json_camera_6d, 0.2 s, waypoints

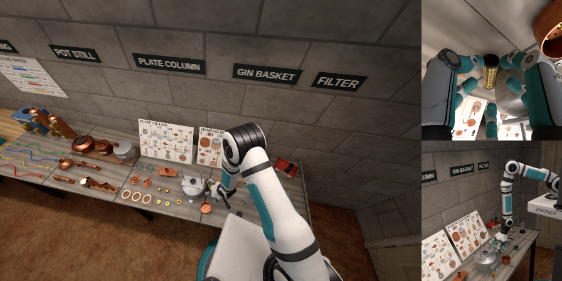R 24 330 995, -24 35 91, -89 -46 -5, 70, tips 0 -31 147, 29 -9 147, 18 25 147, -39 54 146, -29 -9 147. Base. Camera 1812, 0 -62 -79
{"arm": {"position": [0.024, 0.330, 0.995], "rotation": [-0.401, 0.816, -0.415, -0.885, -0.462, -0.054], "gripper": 0.070, "thumb": [0.000, -0.031, 0.147], "index": [0.029, -0.009, 0.147], "middle": [0.018, 0.025, 0.147], "ring": [-0.039, 0.054, 0.146], "little": [-0.029, -0.009, 0.147]}, "base": [0.000, 0.000, 0.000]}

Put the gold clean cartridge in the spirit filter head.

{"arm": {"position": [0.024, 0.330, 0.995], "rotation": [-0.399, 0.816, -0.418, -0.885, -0.462, -0.056], "gripper": 0.070, "thumb": [0.000, -0.031, 0.147], "index": [0.029, -0.009, 0.147], "middle": [0.018, 0.025, 0.147], "ring": [-0.039, 0.054, 0.146], "little": [-0.030, -0.009, 0.147]}, "base": [0.000, 0.000, 0.000]}
